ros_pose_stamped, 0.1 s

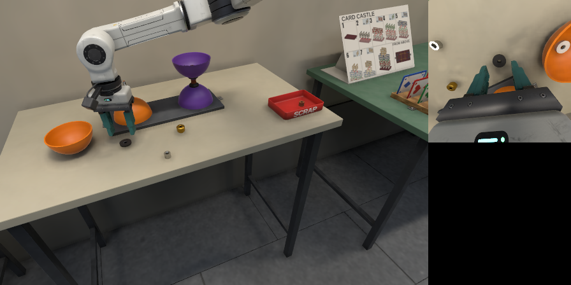R 686 377 54, 0 0 -100, 36 93 0, 50. Base. Camera 20 346 461, 74 -27 -61, -38 -93 -5
pose: {position: {x: 0.6860, y: 0.3768, z: 0.0537}, orientation: {x: 0.181, y: 0.983, z: 0.002, w: 0.001}}
gripper: {position: 0.0497}
base: {forward: 0.0000, left: 0.0000, turn_left: 0.000}

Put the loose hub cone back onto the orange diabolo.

pose: {position: {x: 0.6822, y: 0.3777, z: 0.0513}, orientation: {x: 0.180, y: 0.984, z: 0.003, w: 0.000}}
